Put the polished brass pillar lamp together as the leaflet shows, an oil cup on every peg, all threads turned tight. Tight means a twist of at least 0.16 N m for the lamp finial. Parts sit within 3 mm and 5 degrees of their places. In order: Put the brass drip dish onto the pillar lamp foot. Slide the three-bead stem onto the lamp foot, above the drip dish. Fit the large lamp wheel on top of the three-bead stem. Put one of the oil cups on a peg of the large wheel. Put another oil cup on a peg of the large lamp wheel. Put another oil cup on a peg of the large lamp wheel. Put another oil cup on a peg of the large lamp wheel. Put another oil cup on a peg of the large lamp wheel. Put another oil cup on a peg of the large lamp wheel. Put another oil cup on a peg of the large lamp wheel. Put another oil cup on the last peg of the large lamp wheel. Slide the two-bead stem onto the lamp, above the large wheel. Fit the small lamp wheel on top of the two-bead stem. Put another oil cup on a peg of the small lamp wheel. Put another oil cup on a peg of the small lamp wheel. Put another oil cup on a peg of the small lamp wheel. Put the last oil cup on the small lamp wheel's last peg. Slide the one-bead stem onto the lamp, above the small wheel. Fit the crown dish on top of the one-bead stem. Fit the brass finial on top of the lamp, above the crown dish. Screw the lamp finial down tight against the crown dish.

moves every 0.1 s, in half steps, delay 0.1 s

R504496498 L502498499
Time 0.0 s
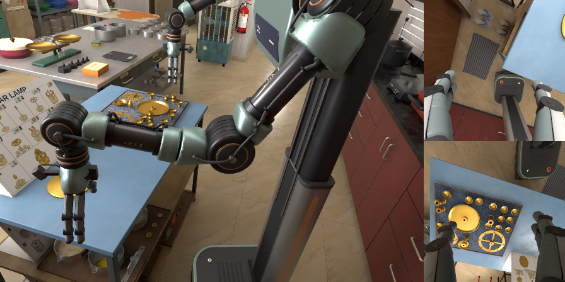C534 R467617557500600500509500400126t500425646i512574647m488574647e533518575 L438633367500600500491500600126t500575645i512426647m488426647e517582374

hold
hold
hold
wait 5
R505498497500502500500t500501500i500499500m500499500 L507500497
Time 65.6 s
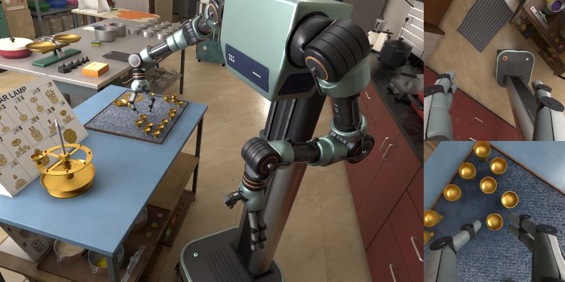C534 R430669564514594469410500457046t500468646i512531647m488531647e489573572 L537654385500600500457500590126t500575645i512426647m488426647e608602419

hold
hold
R504514502t500506500i500494500m500495500
R506532504
R504536502502502498500t500506500i500494500m500495500
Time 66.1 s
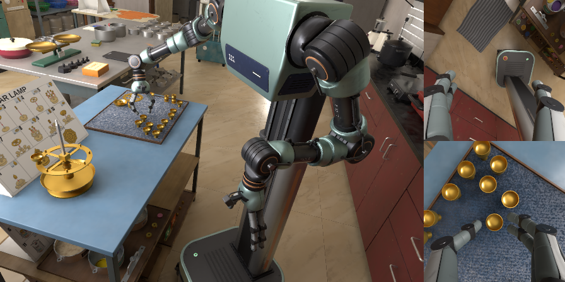C534 R431673565514594469410499457038t500472646i512527647m488528647e489577570 L537654385500600500457500590126t500575645i512426647m488426647e608602419

R502530500t500506500i500494500m500495500
R502518500t500506500i500494500m500495500
Rt500506499i500494499m500495500
Rt500503499i500498499m500499500
Rt500506498i500495498m500497499
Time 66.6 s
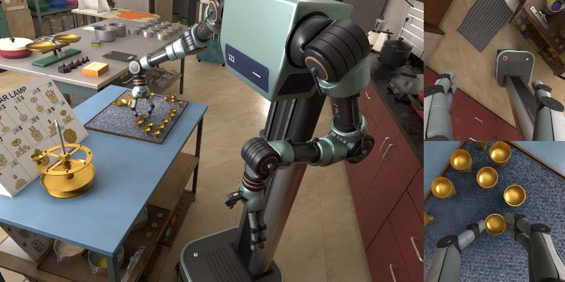C534 R431678565515594469409501458029t500477646i512523647m488523647e488581567 L537655385500600500457500590126t500575645i512426647m488426647e608602419

Rt500509497i500493498m500494498
Rt500509497i500492498m500493498
Rt500509497i500492498
hold
hold
R500466498
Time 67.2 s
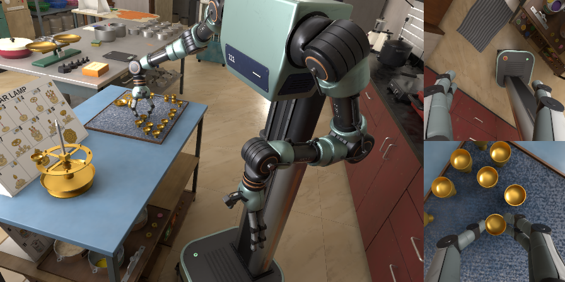C534 R431678565515594469409501458027t500478645i512522647m488523647e488581567 L537654385500600500457500590126t500575645i512426647m488426647e608602419

R497438492
R488438469500506500500
R476452439498512500500
R462460414498516500500
R451462395500520500500
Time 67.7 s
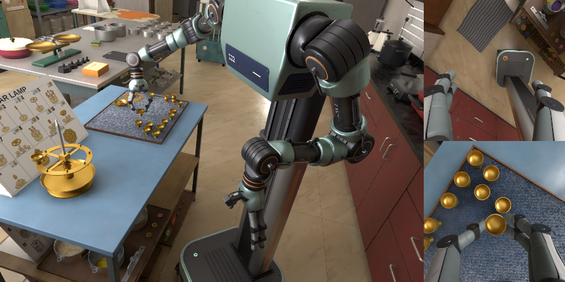C534 R427665556513594468407501463027t500478645i512522647m488523647e488571573 L537654385500600500457500590126t500575645i512426647m488426647e608602419

R448466389500522500500
R446466389498522502500
R446464387498522502500
R448464389500522500500
R451466391500520500500
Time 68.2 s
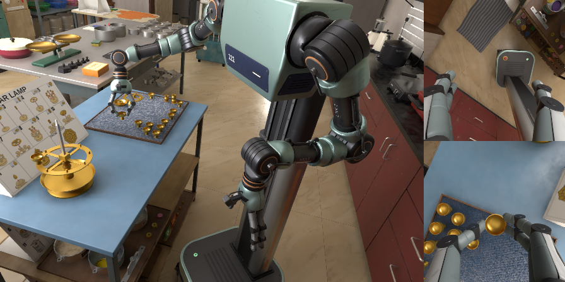C534 R412656526506594466401500483027t500478645i512522647m488523647e483584562 L537654385500600500457500590126t500575645i512426647m488426647e608602419

R448464387500522502500
R446464389500522502500
R446464387500522502500
R448466387500522500500
R451466391500522500500
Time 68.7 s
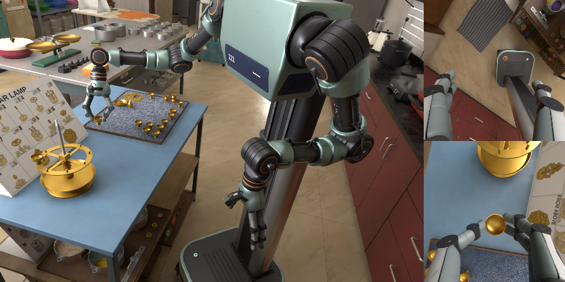C534 R396647495498594466400500504027t500478645i512522647m488523647e472597536 L537654385500600500457500590126t500575645i512426647m488426647e608602420

R450464389500520502500
R451466391500520502500
R458472405500520502500
R465482420500516502500
R481514453500508502500
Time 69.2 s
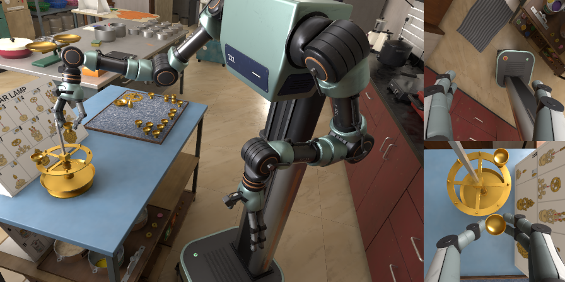C534 R383639467492594467403500523027t500478645i512522647m488523647e461596509 L537655384500600500457500590126t500575645i512426647m488426647e608602420

R493536480500504500500
R500530496
hold
hold
hold
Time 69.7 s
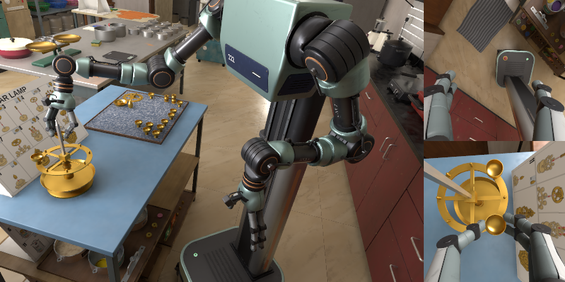C534 R380645462491594467403500526027t500478645i512522647m488523647e461596505 L537655385500600500457500590126t500575645i512426647m488426647e608602420

R502506500502500498500
R502516500506500494500
R502516498506500496500
R502514498
R502512500
